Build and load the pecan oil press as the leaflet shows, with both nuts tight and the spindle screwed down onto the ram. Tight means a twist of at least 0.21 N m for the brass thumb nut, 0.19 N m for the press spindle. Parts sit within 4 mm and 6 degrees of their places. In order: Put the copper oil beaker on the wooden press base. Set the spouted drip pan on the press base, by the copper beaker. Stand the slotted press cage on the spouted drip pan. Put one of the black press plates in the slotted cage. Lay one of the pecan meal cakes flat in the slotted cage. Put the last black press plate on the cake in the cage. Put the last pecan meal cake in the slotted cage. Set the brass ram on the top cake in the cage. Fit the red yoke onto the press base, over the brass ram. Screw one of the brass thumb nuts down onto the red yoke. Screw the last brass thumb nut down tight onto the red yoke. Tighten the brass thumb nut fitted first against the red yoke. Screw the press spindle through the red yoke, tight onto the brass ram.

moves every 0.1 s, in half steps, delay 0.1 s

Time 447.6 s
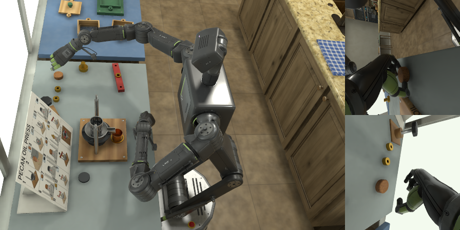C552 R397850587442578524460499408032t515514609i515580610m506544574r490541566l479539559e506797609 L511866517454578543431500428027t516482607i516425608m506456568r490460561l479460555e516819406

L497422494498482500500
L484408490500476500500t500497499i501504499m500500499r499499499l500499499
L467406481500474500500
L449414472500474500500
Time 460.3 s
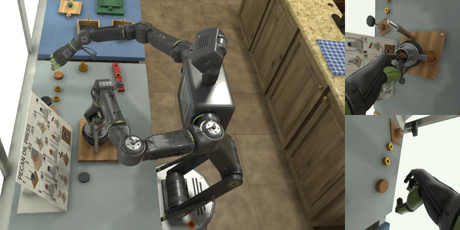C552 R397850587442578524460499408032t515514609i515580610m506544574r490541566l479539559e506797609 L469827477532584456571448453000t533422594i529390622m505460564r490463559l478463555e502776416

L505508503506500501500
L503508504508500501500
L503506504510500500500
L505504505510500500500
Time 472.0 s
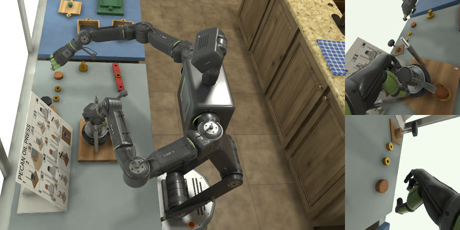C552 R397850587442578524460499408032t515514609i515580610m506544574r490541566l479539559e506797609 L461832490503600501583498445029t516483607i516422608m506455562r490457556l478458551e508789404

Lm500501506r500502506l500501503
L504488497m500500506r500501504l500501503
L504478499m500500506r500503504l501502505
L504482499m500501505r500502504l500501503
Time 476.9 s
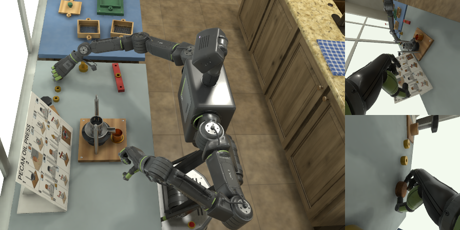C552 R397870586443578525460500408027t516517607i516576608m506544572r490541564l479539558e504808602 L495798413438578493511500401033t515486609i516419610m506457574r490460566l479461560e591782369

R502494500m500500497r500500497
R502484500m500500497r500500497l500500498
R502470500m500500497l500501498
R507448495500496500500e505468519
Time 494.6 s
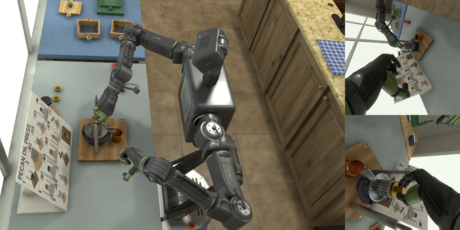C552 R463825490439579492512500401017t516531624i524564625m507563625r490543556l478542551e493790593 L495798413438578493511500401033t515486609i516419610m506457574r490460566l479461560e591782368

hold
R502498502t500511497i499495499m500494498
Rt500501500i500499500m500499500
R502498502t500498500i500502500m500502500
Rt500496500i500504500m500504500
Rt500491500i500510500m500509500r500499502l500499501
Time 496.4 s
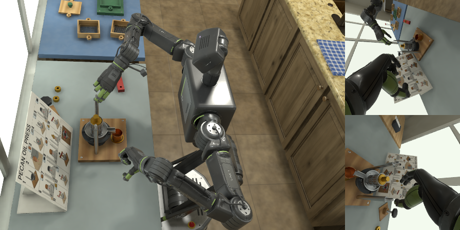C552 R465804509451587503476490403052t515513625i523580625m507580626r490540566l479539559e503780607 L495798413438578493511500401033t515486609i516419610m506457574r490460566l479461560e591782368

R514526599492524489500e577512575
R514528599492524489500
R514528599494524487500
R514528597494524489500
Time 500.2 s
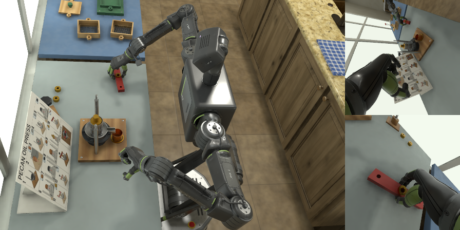C552 R476866595501600500404501474032t515522625i523569625m507569626r490540566l479539559e559782634 L495798413438578493511500401033t515486609i516419610m506457574r490460566l479461560e591782368

Rt500500499i500498500m500499499
Rt501512497i500496499m499494497r500500499l500500499
Rt502523493i499491497m499489495r500500497l500500497
Rt503530490i498487496m499485494
Rr500500497l501500497
Rr500500497
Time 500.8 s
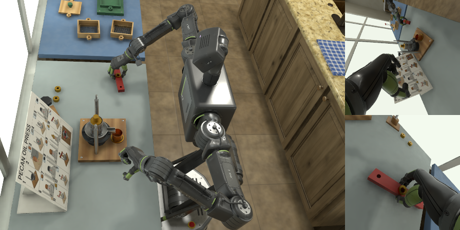C552 R477866595501600500404501473028t515524624i523568625m506568625r490540563l479539557e559782634 L495798413438578493511500401033t515486609i516419610m506457574r490460566l479461560e591782368

Rl501501498
R500496500i499487496r500500497l500501498
R500486500
R500472498t502528491r500501497l500500498
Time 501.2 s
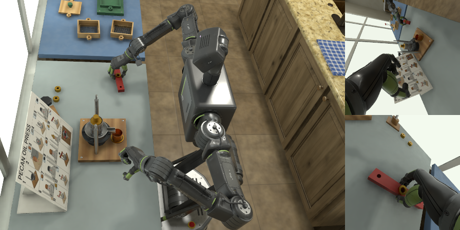C552 R477866595501600500404501473028t515525624i523568625m506568625r490540560l479540554e559782634 L495798413438578493511500401033t515486609i516419610m506457574r490460566l479461560e591782368

R498446490
R497424480500502500500r500501498l500501498
R494412461500504500500
R492414438500504500500
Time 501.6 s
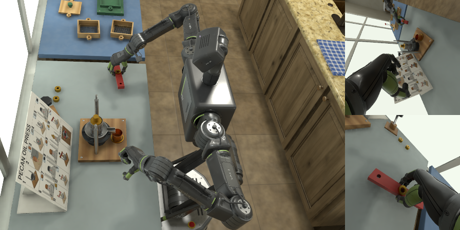C552 R476854592501600500403501475028t515524624i524568625m506568625r490541557l479541552e562781635 L495798413438578493511500401033t515486609i516419610m506457574r490460566l479461560e591782368

R490424425r499501499l500501499
R487434419500502500500
R486440413500504500500
R488442411
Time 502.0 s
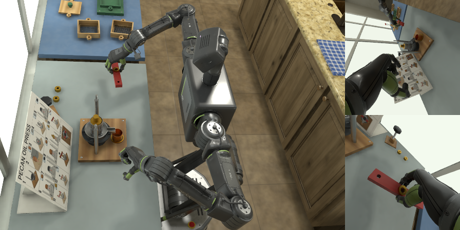C552 R474839576501600500403501477028t515524624i524568625m506568625r490542556l478542551e551783634 L495798413438578493511500401033t515486609i516419610m506457574r490460566l479461560e591782368

R488444411500502500500
R488446411500502500500e402500471 Le500502500
R487446409500502500500e397492462
R487444409500504500500e397488454
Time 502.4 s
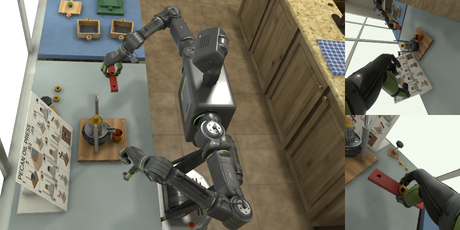C552 R471827556501600500402501479028t515524624i524568625m506568625r490542556l478542551e530784627 L495798413438578493511500401033t515486609i516419610m506457574r490460566l479461560e591783368

R490446411e402488443
R488444411500502500500e407480438
R490446411500502500500e412474429
R490444412500504502500e421466424
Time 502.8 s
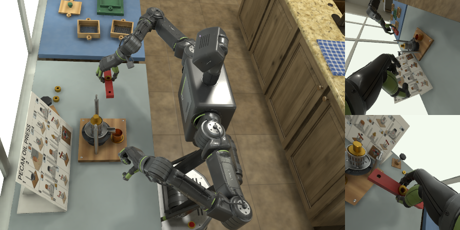C552 R468816536501600500402501481028t515524624i524568625m506568625r490542556l478542551e509780613 L495798413438578493511500401033t515486609i516419610m506457574r490460566l479461560e591783368

R490442412
R490444412498502500500
R490446412498502500500
R488446413500504500500
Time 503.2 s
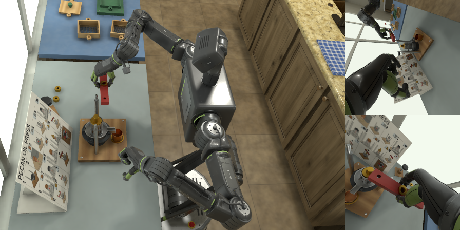C552 R465805517501600500401501483028t515524624i524568625m506568625r490542556l478542551e495772594 L495798413438578493511500401033t515486609i516419610m506457574r490460566l479461560e591783368

R488452411
R490464411500502500500
R491498418498504502500e479482418
R491530435498506502500
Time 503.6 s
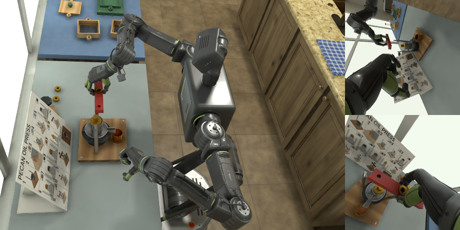C552 R462797496502600500401502485028t515525624i524568625m506568625r490542556l478542551e488766574 L495798412438578493511500401033t515486609i516419610m506457574r490460566l479461560e591783368

R496544464
R500542490
R503522504
hold
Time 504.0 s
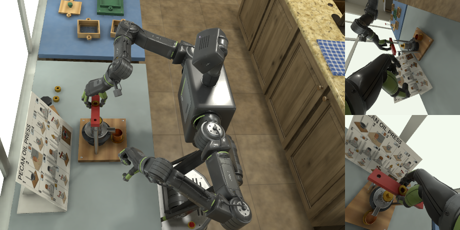C552 R461807489501600500401501488028t515524624i524568625m506568625r490542556l478542551e486770569 L495798412438578493511500401033t515486609i516419610m506457574r490460566l479461560e591783368

R502496502
hold
hold
R503496504500502500500
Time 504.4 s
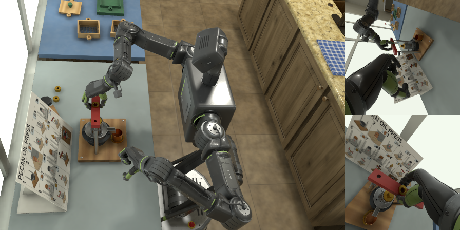C552 R461807489501600500401501488028t515524624i524568625m506568625r490542556l478542551e486770569 L495798412438578493511500401033t515486609i516419610m506457574r490460566l479461560e591783368

R503498504
R503502504
R503506504
R503506504
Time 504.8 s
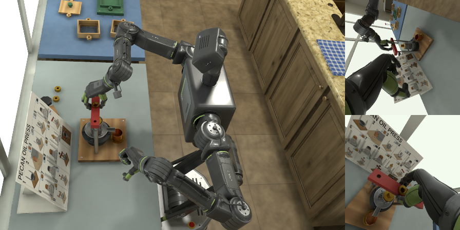C552 R461808489501600500401501488028t515524624i524568625m506568625r490542556l478542551e486771569 L495798413438578493511500401033t515486609i516419610m506457574r490460566l479461560e591783368

R503506504
R503506504
R504510501
R502508502
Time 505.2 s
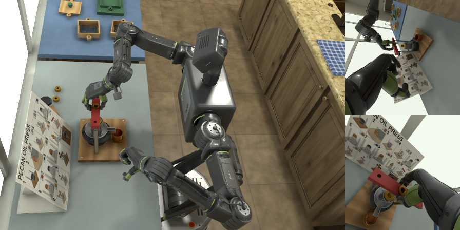C552 R462810489501600500401501488028t515524624i524568625m506568625r490542556l478542551e486772569 L495798413438578493511500401033t515486609i516419610m506457574r490460566l479461560e591783368

R503506504
R503506504
R503506504
R503506504
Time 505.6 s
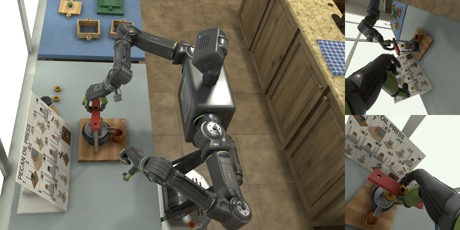C552 R462813489501600500401501488028t515524624i524568625m506568625r490542556l478542551e486774570 L495798413438578493511500401033t515486609i516419610m506457574r490460566l479461560e591783368

R502506502
R502506502
R503506504
R503508504
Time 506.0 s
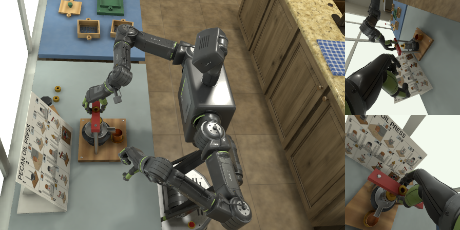C552 R462815489501600500401501488028t515524624i524568625m506568625r490542556l478542551e486775570 L495798413438578493511500401033t515486609i516419610m506457574r490460566l479461560e591783368

R503508504
R502506502
R502502502
R502502502500500498500
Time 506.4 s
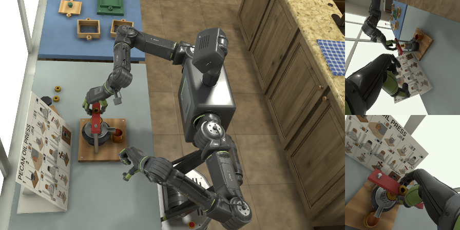C552 R462817489501600500401501489028t515525624i524568625m506568625r490542556l478542551e485776570 L495798413438578493511500401033t515486609i516419610m506457574r490460566l479461560e591783368

hold
R502496502500500500500
hold
hold
hold
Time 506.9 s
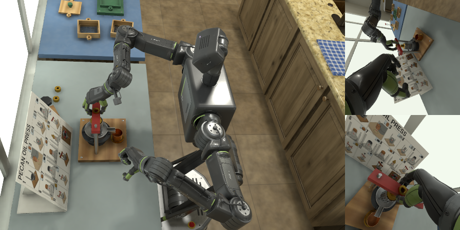C552 R462817489501600500401501489028t515524624i524568625m506568625r490542556l478542551e485776570 L495798413438578493511500401033t515486609i516419610m506457574r490460566l479461560e591783368

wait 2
R503500504t501516496i499492498m500492498
Rt500501500i500499500m500499500
Rt500498500i500502500m500502500
Rt500496500i500504500m500504500
Rt500491500i500509500m500509500r500499502l500499501
R503494504i500509500m500509500l500498504
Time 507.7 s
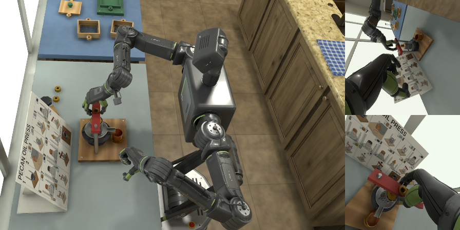C552 R462817489501600500401501489035t515521624i524571625m506571625r490542556l478542551e485776570 L495798413438578493511500401033t515486609i516419610m506457574r490460566l479461560e591783368

R502478502t500495500i500505500m500506500r500499506l501497504
R501462504t500499500m500502500r500499504l501499505
R494446513500498500500
R482436527500496500500t500501500r500500502l501500503
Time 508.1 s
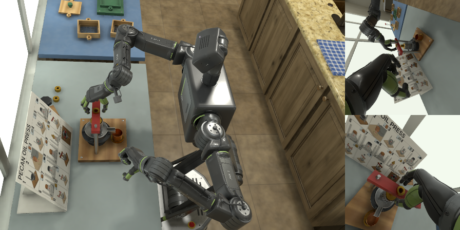C552 R462812490501600500401501488049t515514624i524578625m506579626r490540562l478539556e486773571 L495798413438578493511500401033t515486609i516419610m506457574r490460566l479461560e591783368

R464456552500496500500r500500502l500500502
R447486573498496500500r500500502l500500502
R438512583498496500500r500500502
R438526583500496500500r500500502e520524562
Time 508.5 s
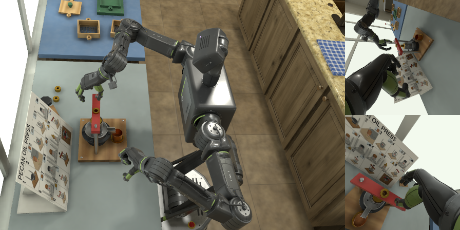C552 R452805501501600499401501485048t515515624i524578625m506579626r490540564l478539559e489774583 L495798413438578493511500401033t515486609i516419610m506457574r490460566l479461560e591783368

R442532580500496500500e521524555
R442532578500496500500e522520551
R442534578500496502500
R442534580500496502500
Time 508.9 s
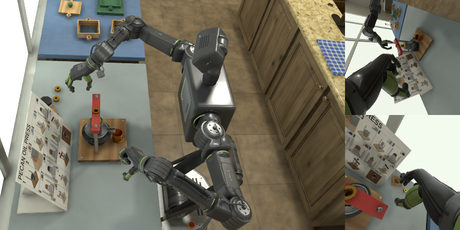C552 R438812519502600500402502482048t515515624i524578625m506579626r490540566l478539559e494778594 L495798413438578493511500401033t515486609i516419610m506457574r490460566l479461560e591783368

R442534580
R440532581498498500500
R442534578498496500500
R442534578500496502500
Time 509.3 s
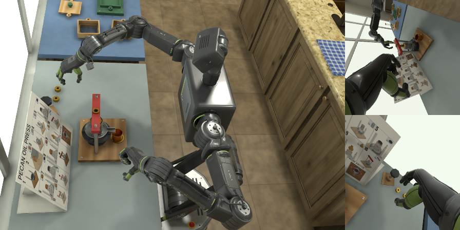C552 R424820536502600499402501480048t515515624i524578625m506579626r490540566l478539559e498784600 L495798413438578493511500401033t515486609i516419610m506457574r490460566l479461560e591783368

R442536578500496502500
R445542574500496502500
R450556567500496502500e497516496
R455566560500496502500e494520491
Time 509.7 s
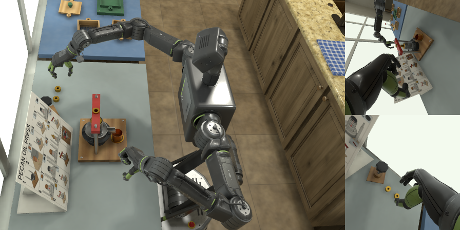C552 R411830552501600499403501476048t515515624i524578625m506579626r490540566l478539559e498788601 L495798413438578493511500401033t515486609i516419610m506457574r490460566l479461560e591783368

R464578550500496502500
R474588537500496502500
R485594523500496500500
R492588511500496502500
